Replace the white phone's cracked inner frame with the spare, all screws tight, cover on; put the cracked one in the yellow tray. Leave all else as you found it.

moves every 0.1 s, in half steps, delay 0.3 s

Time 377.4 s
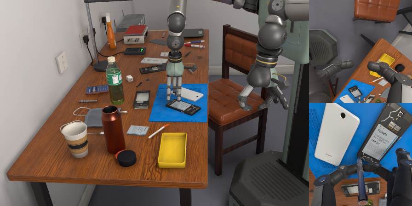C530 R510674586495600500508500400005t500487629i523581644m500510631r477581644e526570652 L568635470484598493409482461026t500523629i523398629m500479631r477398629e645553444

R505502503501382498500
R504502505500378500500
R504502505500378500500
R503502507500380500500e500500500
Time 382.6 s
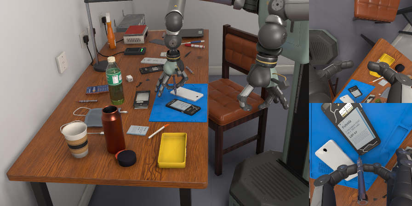C530 R509672587499600504402500481005t500487629i523581644m500510631r477581644e525575651 L568635470484598493409483461026t500523629i523398629m500479631r477398629e645553444

hold
hold
R502508501e499500495
R503516499e498500492
R502512501e498502492
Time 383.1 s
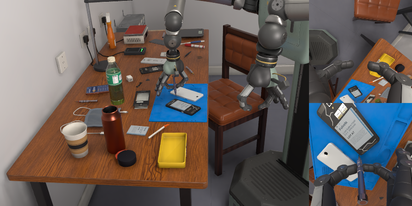C530 R509672587499600504402500481005t500487629i523581644m500510631r477581644e525575651 L568635470484598493409482461026t500523629i523398629m500479631r477398629e645553444

R502502501500492500500e499502495
R503502499500450500500e499498497
R503502499500406500500
R503502499500384500500
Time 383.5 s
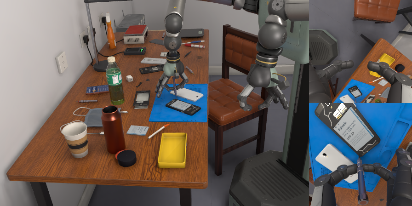C530 R509673587499600504402500479005t500487629i523581644m500510631r477581644e525575650 L568635470484598493409482461026t500523629i523398629m500479631r477398629e645553444

R503502499500380500500e503486499
R505502499500378500500
R507502500500378500500e504482500
R504502500498380499500
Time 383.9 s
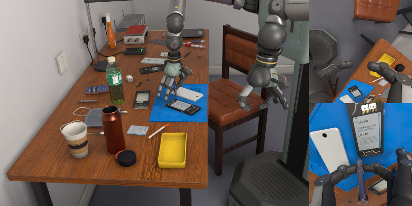C530 R510673586495600502455500411005t500487629i523581644m500510631r477581644e525572650 L568635470484598493409482461026t500523629i523398629m500479631r477398629e645553444

R504502500499380497500
R505502503500380500500e504486500
R507502504500380500500
R507502504500380500500
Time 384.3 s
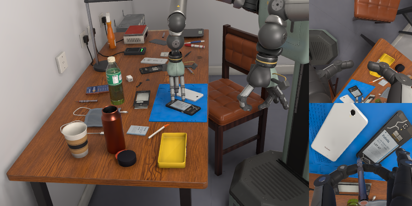C530 R510673586496600498541500409005t500487629i523581644m500510631r477581644e526569652 L568635470484598493409482461026t500523629i523398629m500479631r477398629e645553444

R504502505500380500500e503490499
R503502507500380500500e501500503
R503502507500380500500
R501502505501380498500e497506501
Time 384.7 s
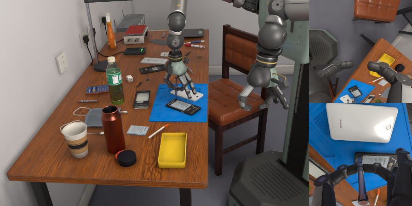C530 R511673586498600496597501475005t500487629i523581644m500510631r477581644e528566652 L568635470484598493409482461026t500523629i523398629m500479631r477398629e645553444

R501502505501380498500
R501502505498380499500e497514498
R500502504498382499500e495516497
R499502506500380500500e493520496
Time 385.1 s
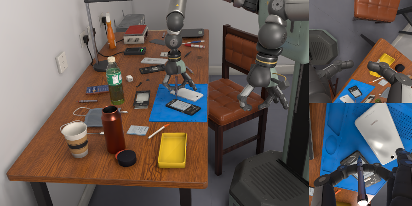C530 R511673587502600497586500551005t500487629i523581644m500510631r477581644e528566652 L568635470484598493409482461026t500523629i523398629m500479631r477398629e645553444

R498502503500380500500
R498502503500382500500e495506485
R499502502500378500500
R499502502500378500500
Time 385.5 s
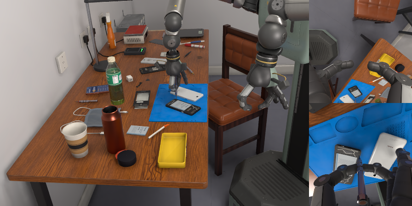C530 R511673588504600499516500599005t500487629i523581644m500510631r477581644e527568652 L568635470484598493409482461026t500523629i523398629m500479631r477398629e645553444

R497502501500380500500
R498502499500382500500
R498502499500390500500
R500502500500430500500
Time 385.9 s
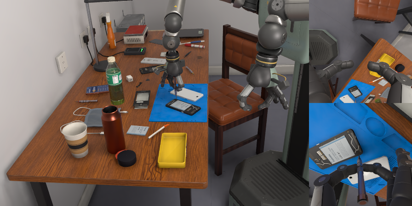C530 R510674588502600503425500566005t500487629i523581644m500510631r477581644e526566648 L568635470484598493409482461026t500523629i523398629m500479631r477398629e645553444

R501502503500476500500
hold
R501502503500500500500
R502502501
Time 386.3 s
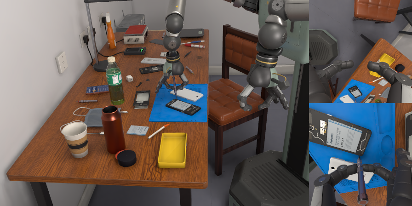C530 R510673587501600504404499529005t500487629i523581644m500510631r477581644e527564646 L568635470484598493409482461026t500523629i523398629m500479631r477398629e645553444

hold
R502494501
R501486503500508500500
R502486504500550500500
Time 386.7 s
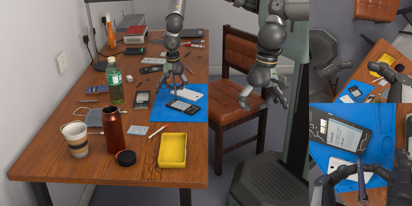C530 R510673587501600504404499529005t500487629i523581644m500510631r477581644e527564646 L568635470484598493409482461026t500523629i523398629m500479631r477398629e645553444

R505494503500594500500
R505500503500614500500e496520514
R505498503500618500500
R506498501500620500500
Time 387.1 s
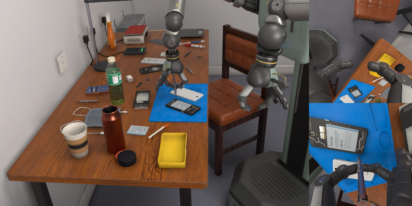C530 R510672588503600503428500569005t500487629i523581644m500510631r477581644e527565648 L568635470484598493409482461026t500523629i523398629m500479631r477398629e645553444

R506500501500620500500
R504500500500618500500e500518516
R504498498501618503500
R504498498502618501500
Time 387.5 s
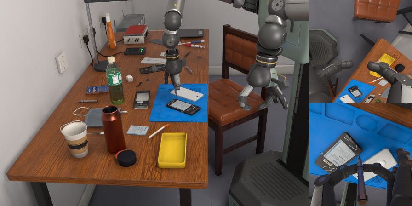C530 R511672588504600500497500600005t500487629i523581644m500510631r477581644e526570653 L568635470484598493409482461026t500523629i523398629m500479631r477398629e645553444

R505498499500620500500
R504498498500620500500e499514509
R502500497500620500500
R502500497500618500500
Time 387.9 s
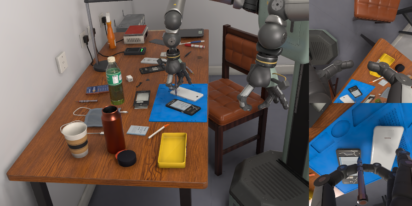C530 R511672587502600497576500565005t500487629i523581644m500510631r477581644e527574656 L568635470484598493409483461026t500523629i523398629m500479631r477398629e645553444

R501500498500618500500e498510499
R499498497500620500500e499490490
R499498497502618501500
R498498499502618501500e496498484
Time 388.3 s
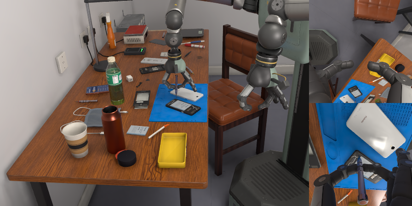C530 R511672586499600496596500470005t500487629i523581644m500510631r477581644e527577657 L568635470484598493409483461026t500523629i523398629m500479631r477398629e645553444

R497498501500618500500e499484483
R497498501499618502500
R497498501499620502500e498490485
R499498502500620500500e497490482
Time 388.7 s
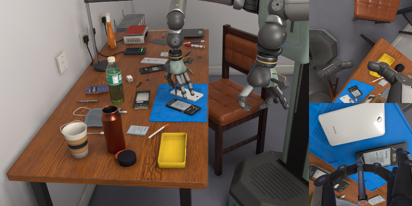C530 R510672586496600499538500407005t500487629i523581644m500510631r477581644e526574654 L568635470484598493409483461026t500523629i523398629m500479631r477398629e645553444

R498496503500618500500
R498500503500620500500e498492485
R499500506500620500500
R500496504500618500500e498502492
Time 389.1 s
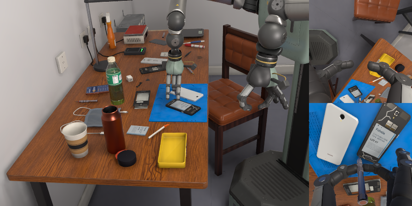C530 R510672586496600502451500413005t500487629i523581644m500510631r477581644e526573652 L568635470484598493409482461026t500523629i523398629m500479631r477398629e645553444

R501498505500610500500
R501498503501568503500
R503500502500526500500
R503498502500504500500
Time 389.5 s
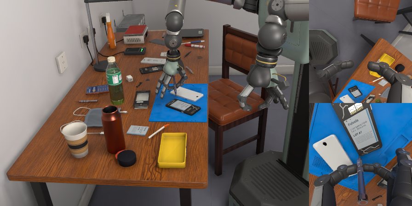C530 R509672587499600504403500476005t500487629i523581644m500510631r477581644e525573650 L568635470484598493409483461026t500523629i523398629m500479631r477398629e645553444

hold
R502500501
R502510501
R502516501
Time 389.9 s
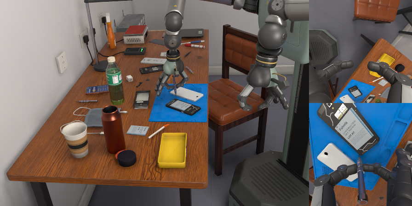C530 R509672587499600504402500481005t500487629i523581644m500510631r477581644e525574651 L568635470484598493409482461026t500523629i523398629m500479631r477398629e645553444

R501510503
R502502501500492500500
R502502501500456500500
R501502498500418500500e501488498
